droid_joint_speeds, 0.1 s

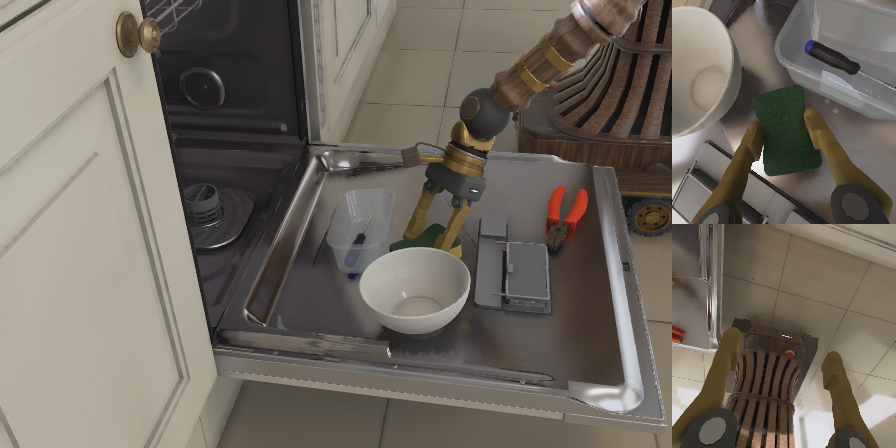R joints 107 7 63 93 106 66 -102, 430 10 327, 0 0 -100, 0 -100 0, 100. L joints 39 61 94 65 33 32 88, 414 595 30, 34 38 -86, 66 -75 -6, 50. Torso joints 20. Camera 338 1472 687, 20 -79 -58, -98 -20 -5

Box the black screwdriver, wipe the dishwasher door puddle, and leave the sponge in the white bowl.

[0.01, 0.00, 0.01, 0.00, 0.01, 0.01, -0.01, 0.00, 0.07, 0.53, 0.21, 0.96, -0.11, 0.58, 0.18, 0.51, -0.008]
